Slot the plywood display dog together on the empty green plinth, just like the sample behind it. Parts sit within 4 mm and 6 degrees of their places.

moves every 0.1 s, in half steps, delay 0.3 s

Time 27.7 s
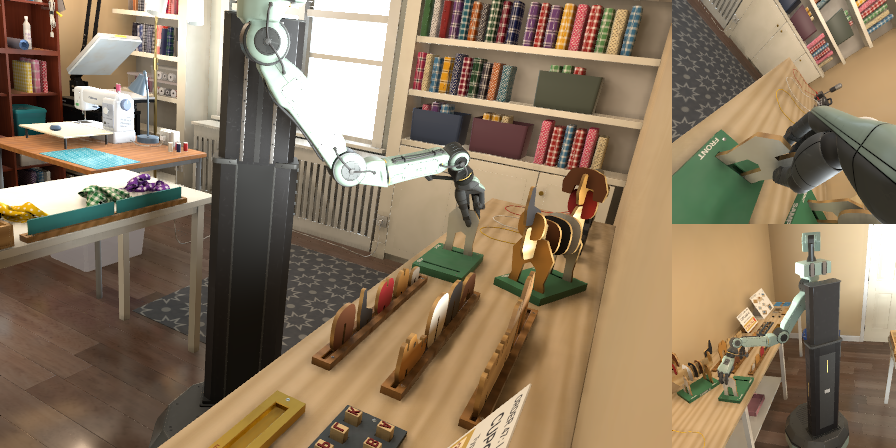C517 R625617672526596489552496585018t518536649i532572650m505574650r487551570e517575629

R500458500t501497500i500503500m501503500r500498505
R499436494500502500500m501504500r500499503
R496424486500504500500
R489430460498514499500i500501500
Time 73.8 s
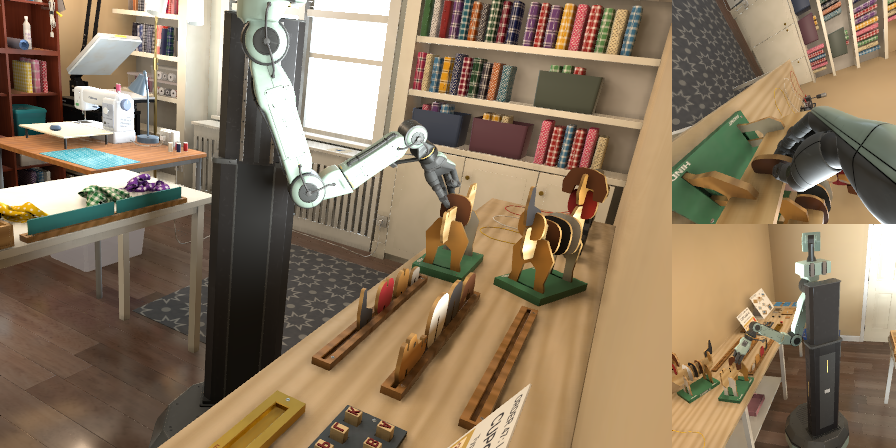C517 R599599650546586477550496587003t520544648i529566650m509566650r487552567e488591620

R500516500
hold
hold
R501504498
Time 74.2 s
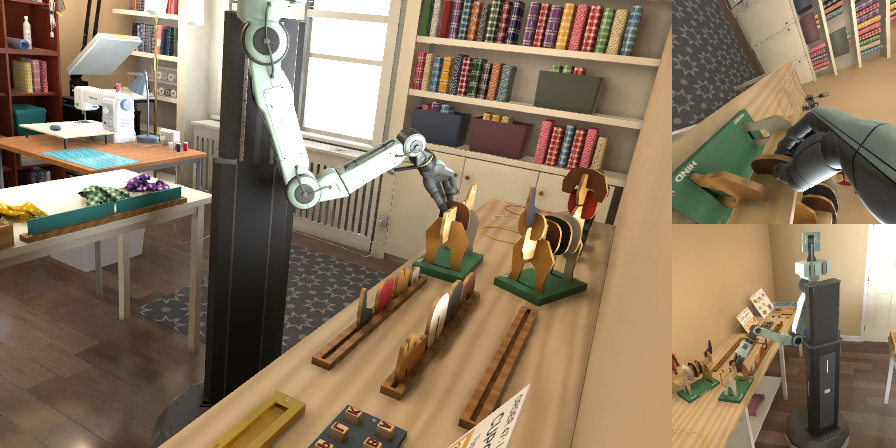C517 R599604650546586477549496587003t520544648i529566650m509566650r487552567e486592619

Rt502523491i499489496m498489494
Rt501511496i500495498m499494497
R500502497t500499500i499500500m501500500
R500500497i499501500m501500500
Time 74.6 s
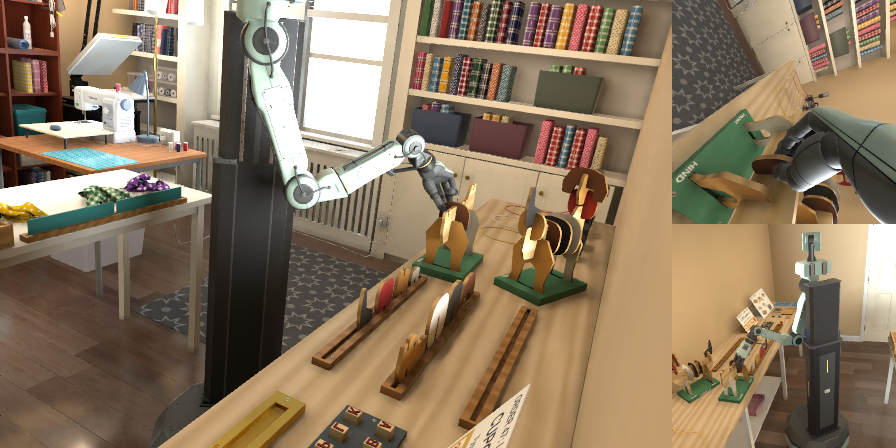C517 R599604650546586477549496587003t520544648i529566650m509566650r487552567e486592619

R501498498m500501500
R501498498t501500500i500501500
Rt500499500i500502500m500502500
Rt500495500i500506500m500506500r500499501
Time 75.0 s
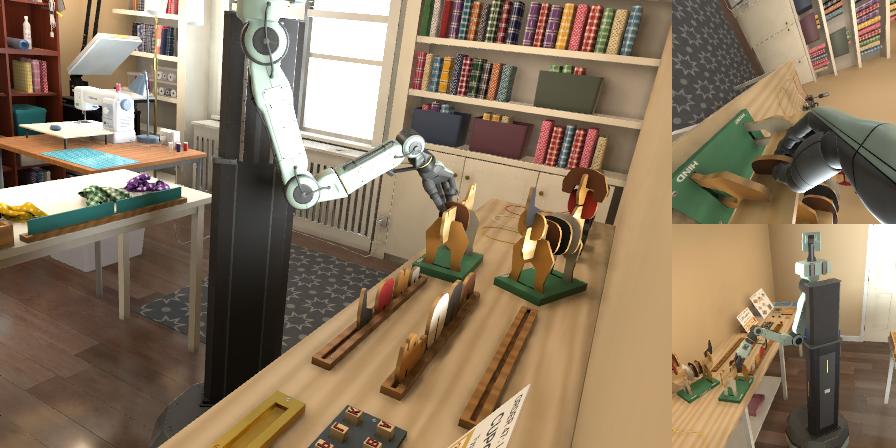C517 R599604650546586477549496587007t519541649i529567650m510567650r487552567e486592619

Rt500490500i501510500m500512500r500498506
Rt500493500i501508500m499509500
Rt500497500m499505500r500499506
R500486500t500501500m499500500r500499506
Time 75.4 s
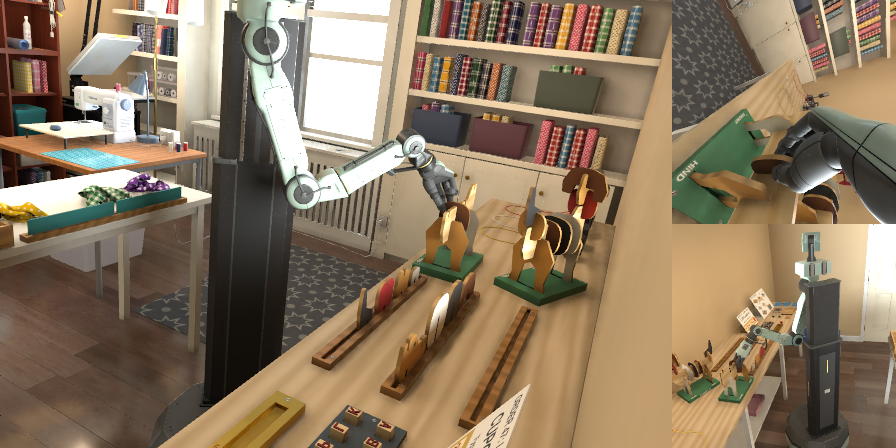C517 R599604650546586477550496587013t519539649i529571650m509571650r487551568e486592619

R498462499t500501500i500501500m499500500r500499506
R499440494500502500500t500499500
R500426484500508500500t500499500
R499436466499516502500r500500501
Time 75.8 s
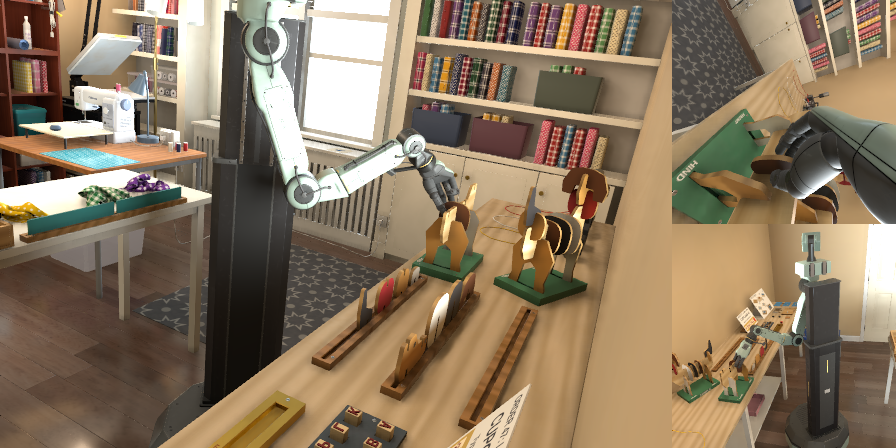C517 R599602650546586477549496587025t520534649i530578650m508578650r487549576e488592620

R497462443499526502500
R495484429499534502500
R496492425499536502500
R496494425499536502500
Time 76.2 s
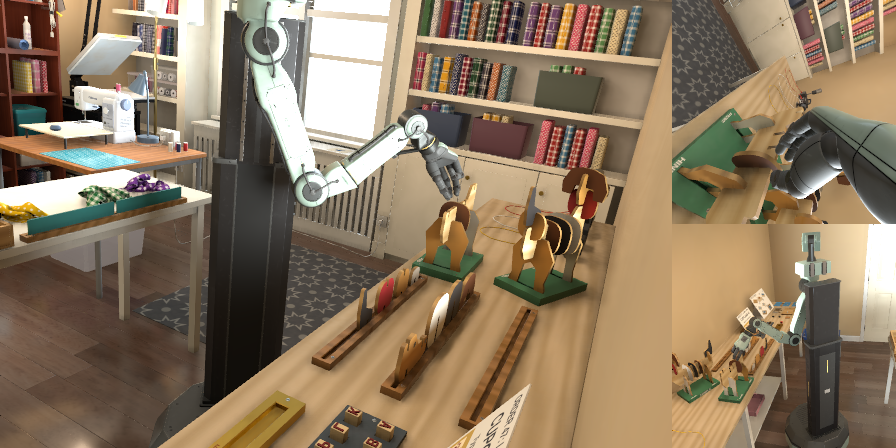C517 R598588644544586473557497582026t519533649i530578650m508578650r487548579e493590620

R496496425500538500500
R496498425500538500500
R496500425499536502500
R498504426497536500500
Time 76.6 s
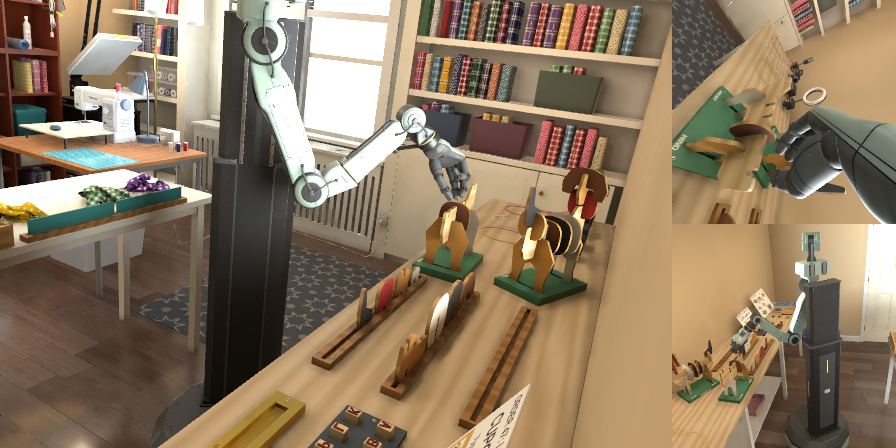C517 R597586627534586463577497564026t519533649i530578650m508578650r487548580e492590617

R498508429497536500500
R497514431499536502500
R497520431499536502500
R497526431499536502500
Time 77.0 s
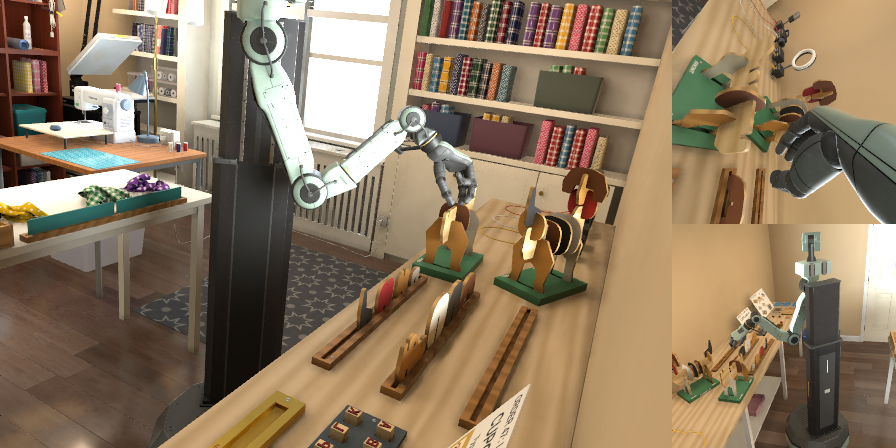C517 R596587610522586455592497540026t519533649i530578650m508578650r487548580e492590615

R498530432499536502500
R500536433499536502500
R500538433500536500500
R499540435498534499500
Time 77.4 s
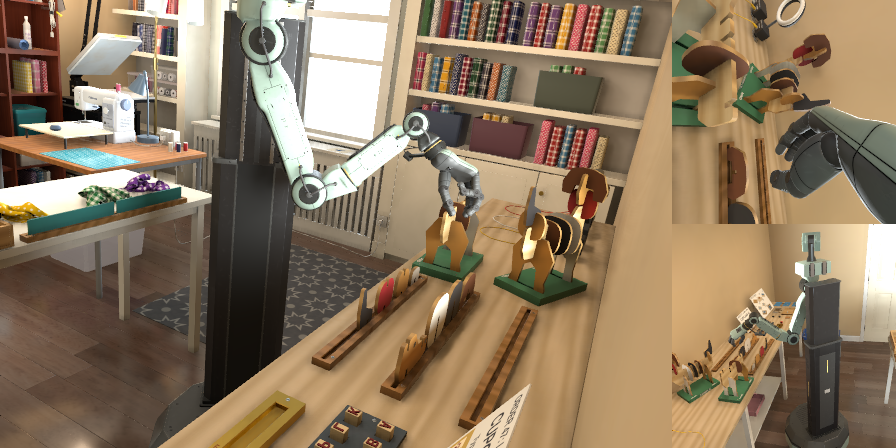C517 R595591595508587451599499513026t519533649i530578650m508578650r487548580e492590613

R497540433497534500500
R497540433499536502500
R500540433500536500500
R499540435500534500500
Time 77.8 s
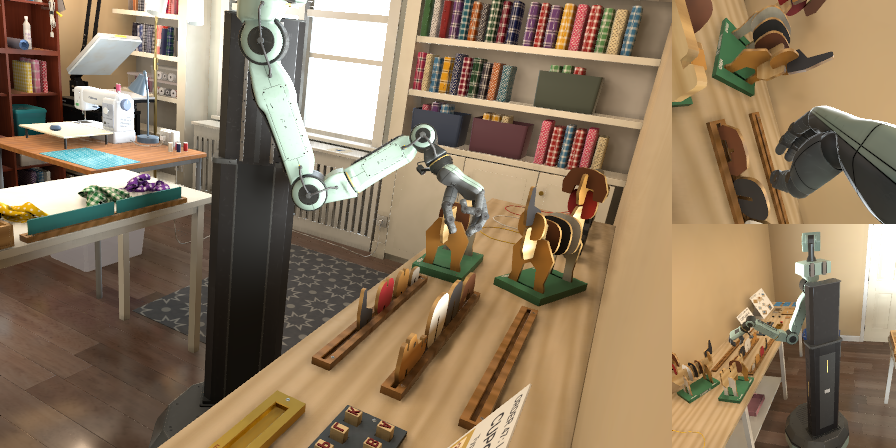C517 R594600580494587450599499486026t520533649i530578650m508578650r487548580e493590611

R499538438500532500500
R499536450500526500500
R500538472500516500500
R499530489
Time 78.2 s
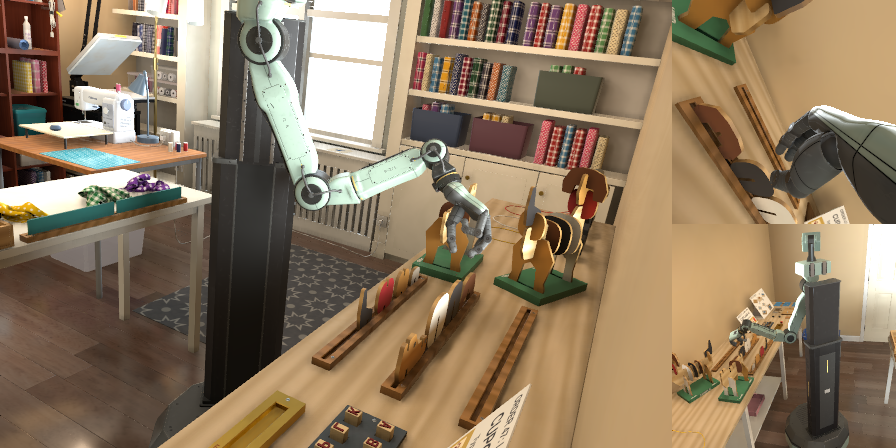C517 R593609565480587455591500460026t520533649i530578650m508578650r487548580e497588608

R500514497498502499500
hold
hold
hold
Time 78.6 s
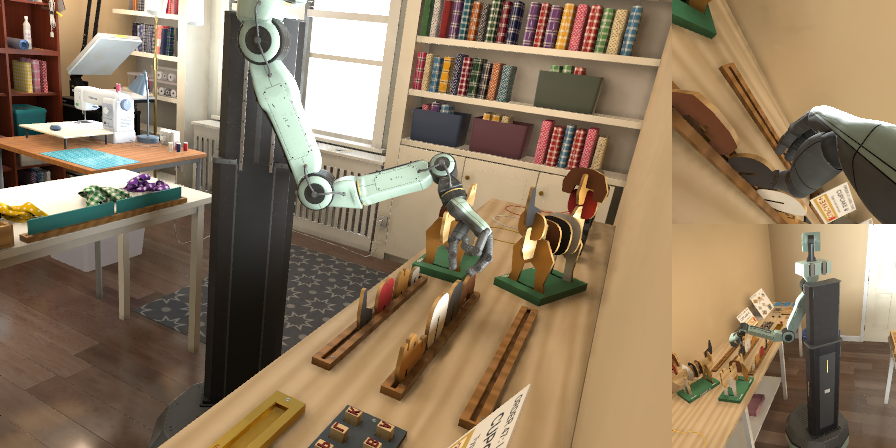C517 R593616559475587457587500450026t520533649i530578650m508578650r487548580e497588607

R500514500t500504500i500497500m500496500
R501530498t500505500i500495500m500495500
R501538498t500505500m500495500
R500536500t500504500i500495500m500495500
